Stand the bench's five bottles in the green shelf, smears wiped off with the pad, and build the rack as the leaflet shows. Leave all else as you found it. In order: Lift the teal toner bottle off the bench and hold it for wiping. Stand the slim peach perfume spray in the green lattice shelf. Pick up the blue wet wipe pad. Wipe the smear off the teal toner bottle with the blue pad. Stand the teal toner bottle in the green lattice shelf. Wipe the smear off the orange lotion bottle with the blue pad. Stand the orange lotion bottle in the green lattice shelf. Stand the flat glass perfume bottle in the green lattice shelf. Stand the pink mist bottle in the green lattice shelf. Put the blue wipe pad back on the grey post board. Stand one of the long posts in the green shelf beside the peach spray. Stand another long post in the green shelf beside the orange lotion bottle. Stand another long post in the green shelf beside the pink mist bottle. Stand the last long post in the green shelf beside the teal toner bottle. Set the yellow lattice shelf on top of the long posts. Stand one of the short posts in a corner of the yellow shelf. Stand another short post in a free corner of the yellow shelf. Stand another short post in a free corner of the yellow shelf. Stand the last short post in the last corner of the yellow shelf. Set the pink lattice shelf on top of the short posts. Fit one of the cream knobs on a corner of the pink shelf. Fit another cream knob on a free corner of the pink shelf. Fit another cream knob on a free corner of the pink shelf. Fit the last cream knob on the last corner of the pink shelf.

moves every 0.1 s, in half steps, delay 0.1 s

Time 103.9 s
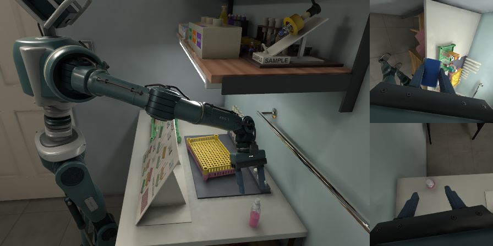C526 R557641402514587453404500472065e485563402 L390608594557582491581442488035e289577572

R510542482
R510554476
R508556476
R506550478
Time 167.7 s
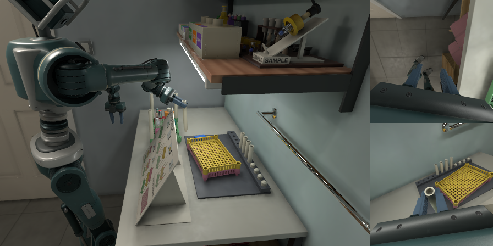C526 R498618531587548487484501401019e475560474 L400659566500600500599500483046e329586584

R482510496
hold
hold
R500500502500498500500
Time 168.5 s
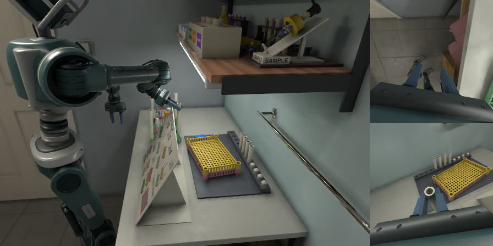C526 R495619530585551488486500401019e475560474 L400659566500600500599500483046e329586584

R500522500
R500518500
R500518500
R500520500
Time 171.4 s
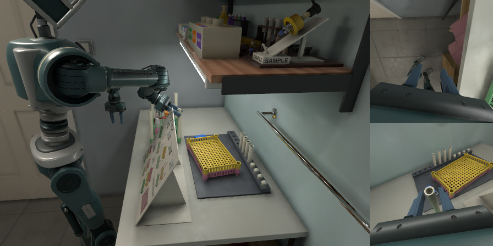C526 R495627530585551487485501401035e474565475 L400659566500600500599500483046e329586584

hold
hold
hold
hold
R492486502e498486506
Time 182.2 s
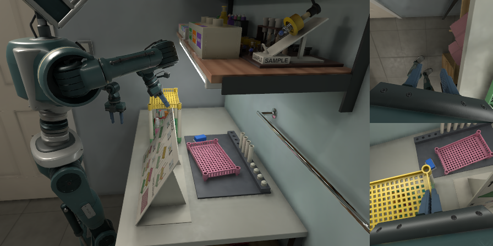C526 R478616529550586505512499401003e482541463 L400659566500600500599500483046e329586584

R502518501494500501500
R501516498
hold
hold
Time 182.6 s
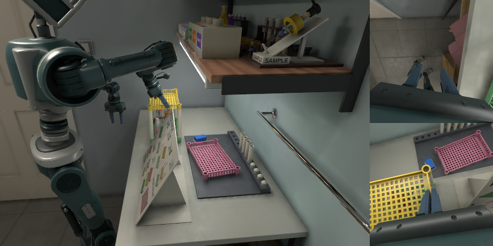C526 R478617529551586504512497401003e482542464 L400659566500600500599500483046e329586584

R501508498503500502500
R500502500508500503500
R500500500
R500500500503500502519
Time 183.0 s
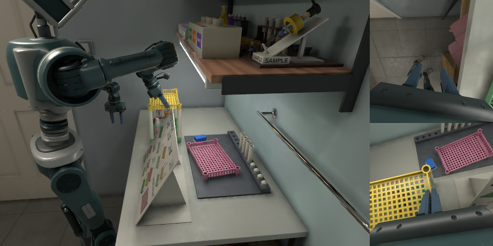C526 R478617529550586506512500401003e483542463 L400660566500600499599500483046e329586584

hold
hold
hold
hold
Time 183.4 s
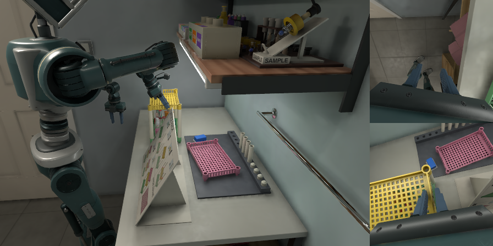C526 R478617529550587507512501401022e483542463 L400659566500600500599500483046e329586584

hold
R498484499
R496464500
R491432499e495458492
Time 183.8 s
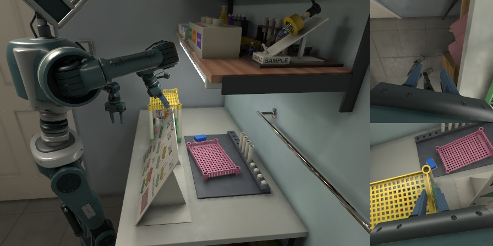C526 R477614529549587507512502401022e483540462 L400659566500600500599500483046e329586584

R492416502498502499508e492450495
R521450530499514497500e483478520
R555500559500526496500
R576528570500530493500
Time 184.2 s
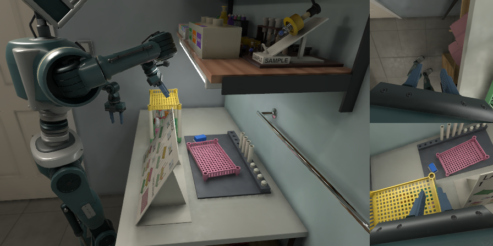C526 R482604535551586502502501400030e480536466 L400659566500600500599500483046e329586584

R579532565500530493500
R581534555500528496500
R584538543499522497500
R590546520498512503500
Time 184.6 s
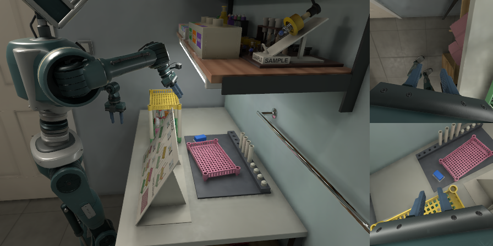C526 R496610546553584492484501401030e473544476 L400659566500600500599500483046e329586585

R591554495497500508500
R588558474498488511500
R583560463500478512500e533530464
R581560459501472513500e538524453
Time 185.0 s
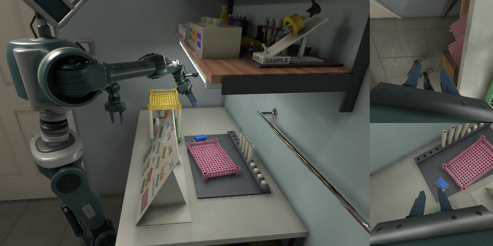C526 R515621545547588491486497401030e471555479 L400659566500600500599500483046e329586585

R579562458504470512500e536528455
R576564456506470509500
R574562455506470506500
R571558448508472503500
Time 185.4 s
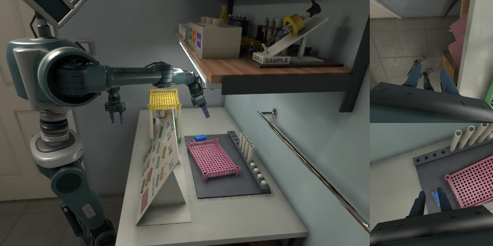C526 R532634536541591503508500400030e479561469 L400659566500600500599500483046e329586584

R567558444507474500500
R562552433507476497500
R556546424507482493500
R551536414506488487500
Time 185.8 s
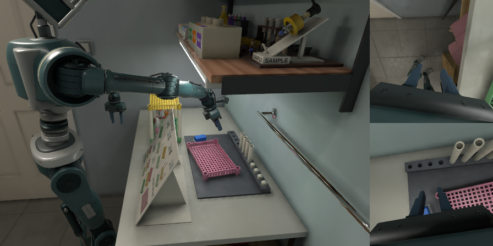C526 R546646523539591515526505404030e484569458 L400659566500600499599500483046e329586584

R548524407504494483500e528494416
R550506404503502481500e525482421
R552488405502508478500
R553472406502514475500
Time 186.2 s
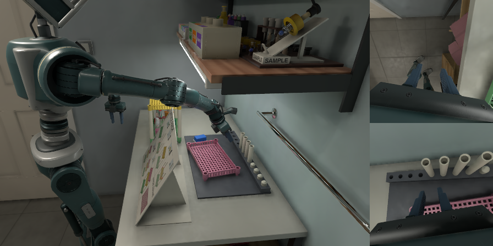C526 R557650503550584519529505404030e490569440 L400659566500600500599500483046e329586584

R556458410501518472500
R560448415500522471500
R559444424500522474500
R539462451501516484500
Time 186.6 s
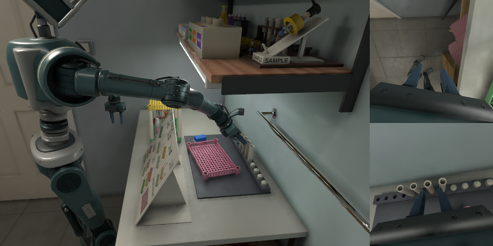C526 R569640484569572511516501401030e493564426 L400659566500600500599500483046e329586584

hold
R502498501
hold
hold
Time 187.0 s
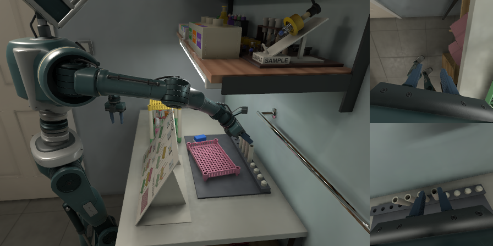C526 R573637480572569508511501401030e493563423 L400659566500600500599500483046e329586584

B502504500
B506511500
B511519500
B515525500
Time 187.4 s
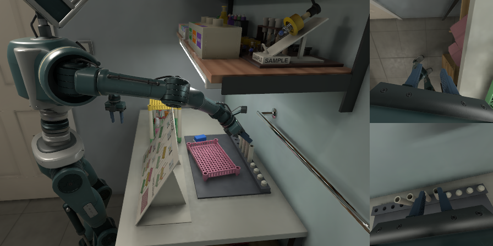C526 R572637483572569509511501401030e493563425 L400659569500600500599500483046e329586587

B517529500
B518532500
B518532500
B518530500
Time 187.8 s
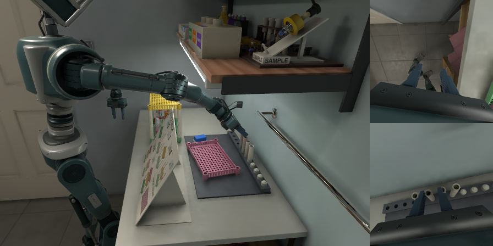C526 R571637498572569508511501401030e491563439 L398659584500600500599500483046e328586600

B515526500
B512520500
B507512500
hold
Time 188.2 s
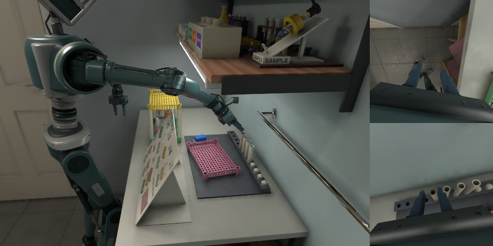C526 R570637511572569508511501401030e490563452 L397659596500600499599500483046e326586614

hold
hold
hold
hold
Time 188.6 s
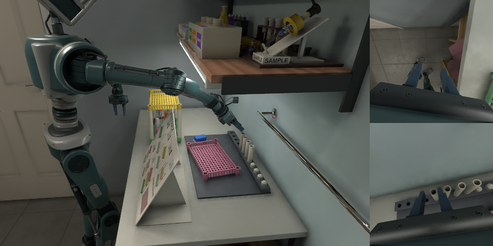C526 R570637510572569508511501401030e490563453 L397659596500600500599500483046e326586615

hold
hold
R500510496
R500516493
R499514494
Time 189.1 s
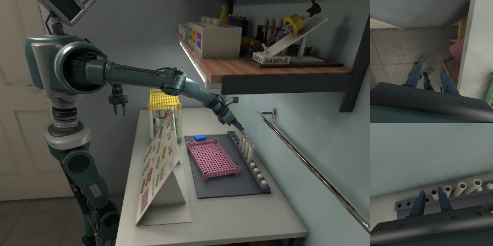C526 R570638510572569508511501401030e490563453 L397659596500600500599500483046e326586615

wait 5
R501500498
hold
hold
hold
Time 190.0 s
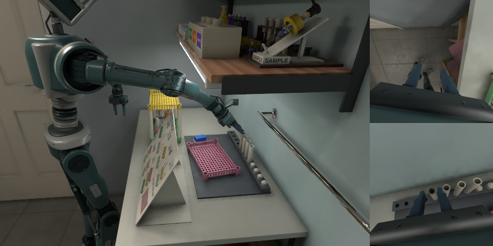C526 R570639509572569508511501401030e490564453 L397659596500600500599500483046e326586615

R506516502
R513530501
R515540503498498499500
R516536501
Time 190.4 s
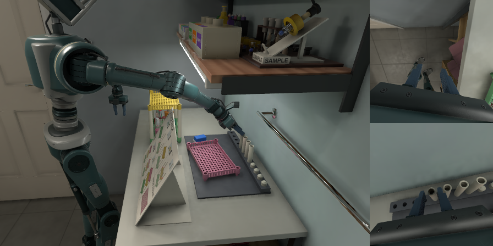C526 R571644510572569508511501401030e489566455 L397659596500600500599500483046e326586615

R512532503
R511524502
R506516502
R504508500
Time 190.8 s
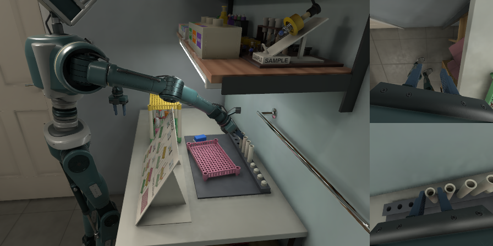C526 R574650510572568508512500401030e488572461 L397659596500600500599500483046e326586615

hold
R500502500
hold
R500500500502500501470
hold
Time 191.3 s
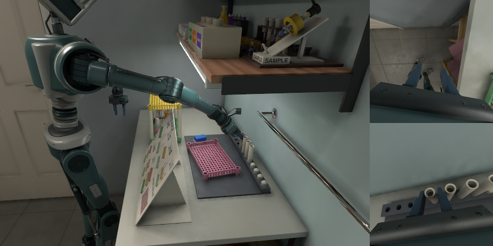C526 R574651510572569509511501401029e487573462 L397659596500600500599500483046e326586615

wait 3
R500500500
hold
hold
R500492500
R500484500
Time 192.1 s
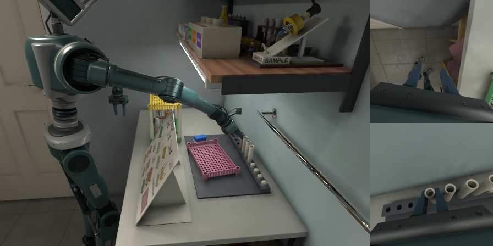C526 R574651510572569509511501401019e488573462 L397659596500600500599500483046e326586615

R500470500
R498460506499502502500
R488458537497506512500
R472466573498510522500
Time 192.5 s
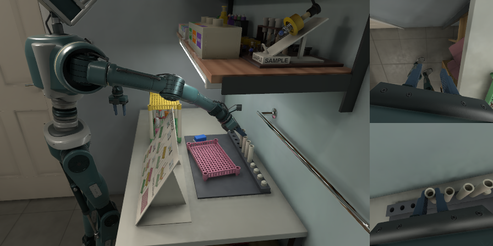C526 R574645511572569508511501401019e489569459 L397659596500600500599500483046e326586615

R453476588496516524500
R440484585495520518500
R431488577495524511500e481488578
R427488572495526504500
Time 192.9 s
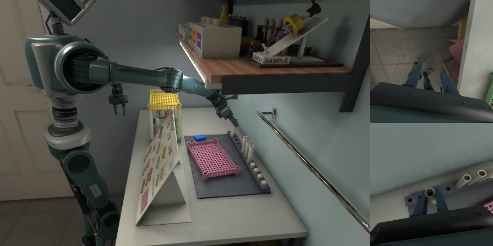C526 R565639527561579499501499400019e487567474 L397659596500600500599500483046e326586615

R425484568496528500500
R422482566495528497500
R424472563495526492500
R427464562498524489500
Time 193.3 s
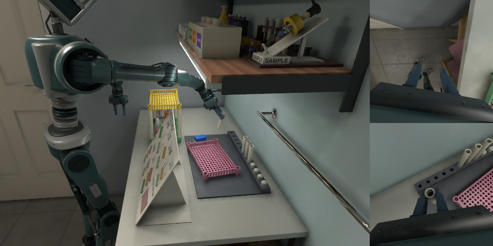C526 R547635543559579483478495403019e480565492 L397659596500600500599500483046e326586615

R428456560498520484500
R430450557500518481500
R432444554501512479500e472472544
R433438552502506478500
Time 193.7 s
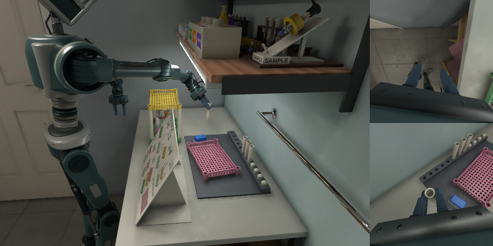C526 R533627554564572474465497406019e474563501 L397659596500600500599500483046e326586615

R432432547502500478500
R432430542500494481500
R433430540500484486500
R431434544499476490500
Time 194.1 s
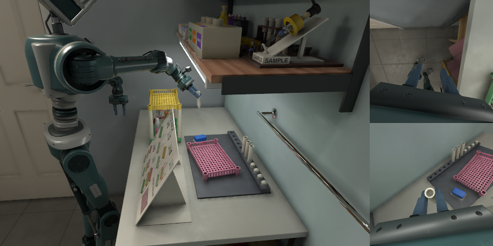C526 R518613564574562475465504407019e471555507 L397659596500600500599500483046e326586615

R431440551497470498500e489450510
R429448562495468504500
R430456572495466508500
R432464575494466513500
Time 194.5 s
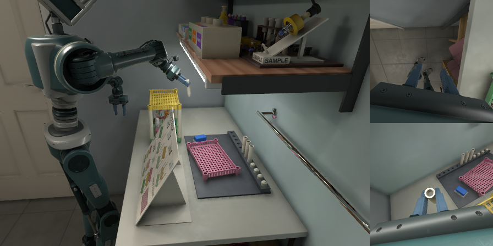C526 R503600575580559490485503401019e468545509 L397659596500600500599500483046e326586615

R442472572496470514500
R452480564499476513500
R465486547501484510500
R478492531501490506500
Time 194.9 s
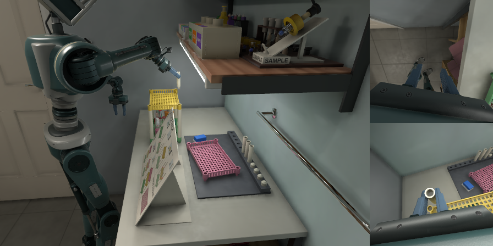C526 R490593590575566505507500400019e462543514 L397659596500600500599500483046e326586615

R490496515501494503500
hold
hold
R500510500
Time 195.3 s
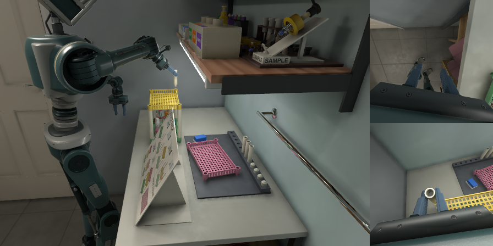C526 R487592594572568509512500401019e460543516 L397659596500600500599500483046e326586615

R500520500
R500524500
R500520500
R500520500
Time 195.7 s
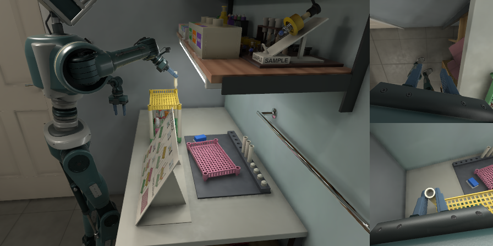C526 R487595594573568508511500401019e460544516 L397659596500600500599500483046e326586615

R500520500e497502501
R500522500
R500530500
R500534500
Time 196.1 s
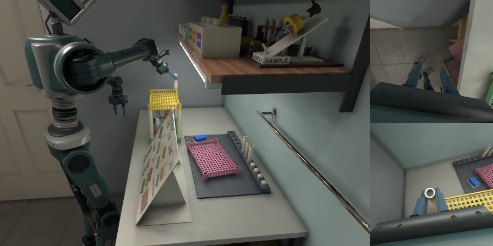C526 R487598594573567509511501401019e460546516 L397659596500600500599500483046e326586615

R500532500
R500526500
hold
hold
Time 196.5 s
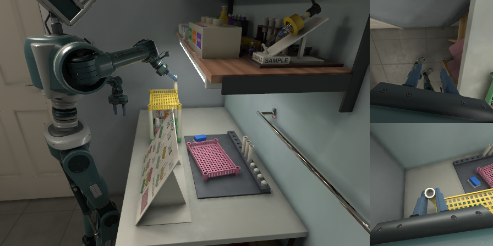C526 R487600594574567509511501401019e459547517 L397659596500600500599500483046e326586615

R502514501
R503504499
R501502498
R501502498499500502515
hold
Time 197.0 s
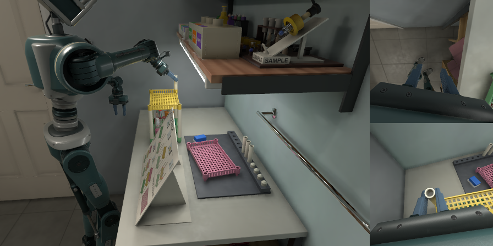C526 R487600594573568509512500401020e460546516 L397659596500600500599500483046e326586615

R500500500
hold
hold
hold
R494484498
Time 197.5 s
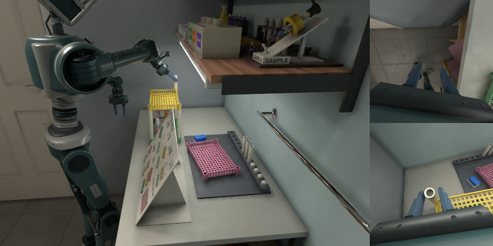C526 R487600594573568508512500401034e460546516 L397659596500600500599500483046e326586615

R487466499
R478446498
R477438492499498497495
R510452466501494487500
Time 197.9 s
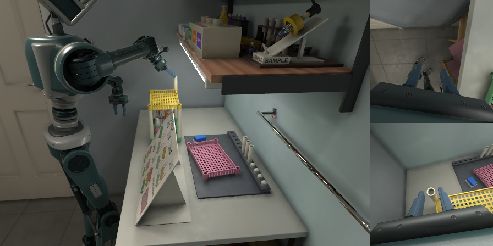C526 R484592593573568509512500401033e460543516 L397659596500600500599500483046e326586615

R550478437503492473500e555466445
R578500424502494468500e557474437
R584510428503498466500
R586522441503506469500
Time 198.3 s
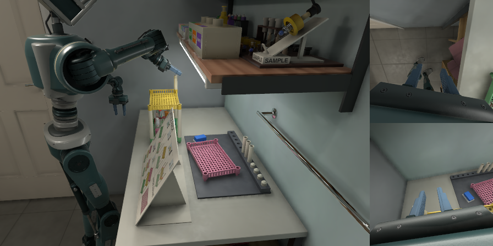C526 R495588580584553513516499401029e469535506 L397659596500600500599500483046e326586615

R588536452506514473500
R589550462509522479500
R585558467511526486500
R580564468512530493500
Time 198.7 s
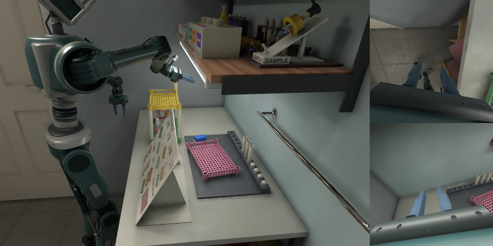C526 R514596571593536505505503400029e474541501 L397659596500600500599500483046e326586615

R577568466513532499500
R572570458513532506500
R569570452511530512500
R566570445508526522500e502542494
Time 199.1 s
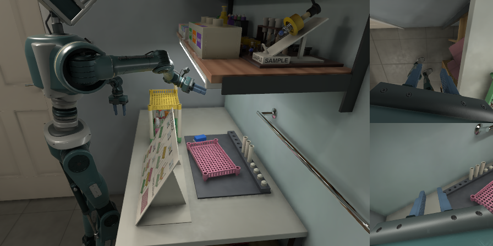C526 R530611563592538487481511402029e474555503 L397659596500600500599500483046e326586615

R562568440504520527500e507532485
R560564436501514532500
R557560434499508535500
R556554431498502537500
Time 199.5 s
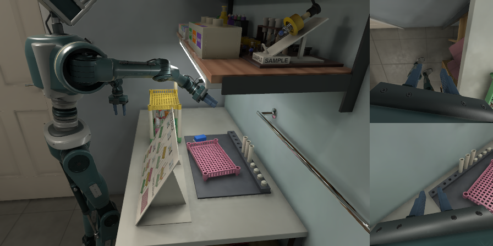C526 R544625550579556475466508406029e475564500 L397659596500600500599500483046e326586615

R555550426496498536500
R554544423497496531500
R555540419497492527500
R553532415500490519500
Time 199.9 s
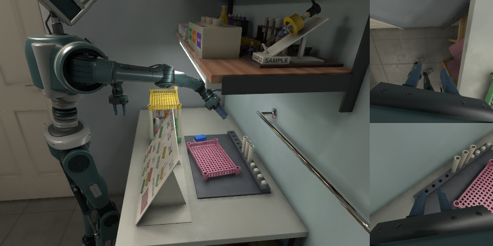C526 R556635535564573475467497406029e479568492 L397659596500600500599500483046e326586615

R549526410502488511500
R544518407502486501500e538484408
R539510406502484494500e533476400
R529500414501484487500
